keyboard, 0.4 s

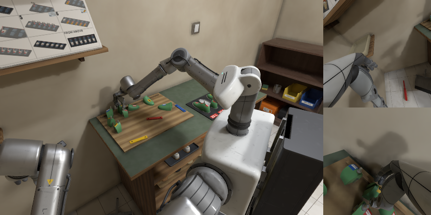R -298 702 1069, 1 100 0, -71 1 70, 44, tips 14 20 134, 25 81 135, 7 81 135, -11 43 72. L -396 512 352, 0 100 0, 84 0 -54, 104, tips 9 10 133, 25 -112 135, 7 -113 135, -11 -113 131. Base. Camera 761, -1 56 83, 100 3 0

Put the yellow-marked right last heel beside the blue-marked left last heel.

R> f8 x1 thumb 0 2 0 index 0 -2 0 middle 0 -2 0
